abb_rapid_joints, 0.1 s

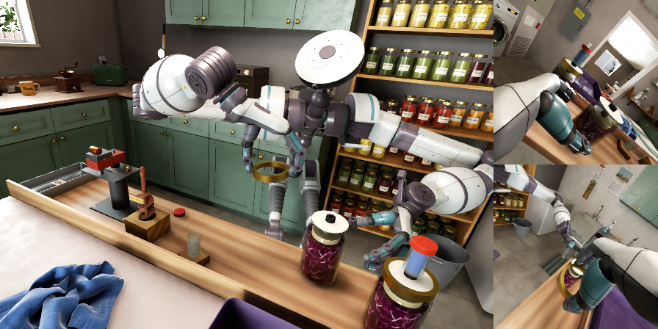R joints -41 119 99 104 130 -73 -40, 659 -194 273, 0 13 -99, 6 99 13, 82, tips 21 7 153, 30 109 155, 5 109 155. L joints 106 63 -83 128 15 -25 144, 702 42 111, 16 -94 -31, -99 -16 0, 108, tips 22 6 153, 30 -122 154, 6 -122 154. Torso joints 285. Camera 1233 -229 532, -91 -4 -41, -7 100 7
T_ROB_R: MoveAbsJ [-41.5,119.1,99.1,104.1,130.2,-73.5,-40.4], vmax, fine, tool0;
T_ROB_R: g_MoveTo 82.1;
T_ROB_R: Set_thumb [21.0,6.8,153.5];
T_ROB_R: Set_index [29.5,109.1,155.2];
T_ROB_R: Set_middle [5.5,109.5,154.5];
T_ROB_L: MoveAbsJ [105.7,63.0,-82.7,128.1,14.5,-25.1,144.4], vmax, fine, tool0;
T_ROB_L: g_MoveTo 108.2;
T_ROB_L: Set_thumb [21.6,6.3,153.3];
T_ROB_L: Set_index [29.6,-122.3,154.5];
T_ROB_L: Set_middle [5.7,-122.2,154.3];
Set_torso [284.8];

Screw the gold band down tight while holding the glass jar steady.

T_ROB_R: MoveAbsJ [-43.3,126.1,99.7,100.1,131.4,-73.4,-44.0], vmax, fine, tool0;
T_ROB_R: g_MoveTo 67.3;
T_ROB_R: Set_thumb [21.5,23.6,153.0];
T_ROB_R: Set_index [29.1,97.5,155.2];
T_ROB_R: Set_middle [5.8,104.9,154.4];
T_ROB_L: MoveAbsJ [105.4,62.9,-82.7,128.0,14.3,-25.0,144.5], vmax, fine, tool0;
T_ROB_L: g_MoveTo 108.5;
T_ROB_L: Set_thumb [21.7,6.6,153.2];
T_ROB_L: Set_index [29.5,-122.4,154.5];
T_ROB_L: Set_middle [5.8,-122.0,154.3];
Set_torso [286.6];
